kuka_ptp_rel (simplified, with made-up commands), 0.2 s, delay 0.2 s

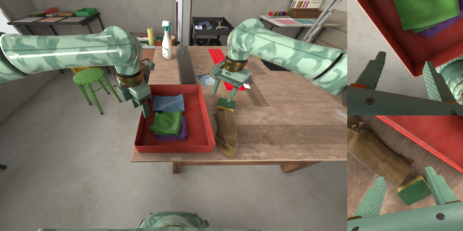R joints 103 36 -85 85 130 -118 -47, 573 -204 168, -1 0 -100, 70 71 -1, 61. L joints 113 33 -97 106 132 -105 60, 484 122 173, 0 0 -100, -71 -71 0, 58. Torso joints 246. Base. Head 0 50. Camera 183 0 495, 64 0 -77, 0 -100 0

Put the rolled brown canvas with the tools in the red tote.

R: PTP_REL {A1 -0.13, A2 0.25, A3 0.11, A4 0.02, A5 -0.07, A6 0.08, A7 -0.27}
L: PTP_REL {A1 0.07, A2 -0.37, A3 -0.06, A4 -0.19, A5 0.08, A6 -0.05, A7 0.18}
SET_base({forward -1.0, left -21.1, turn_left 0.08})
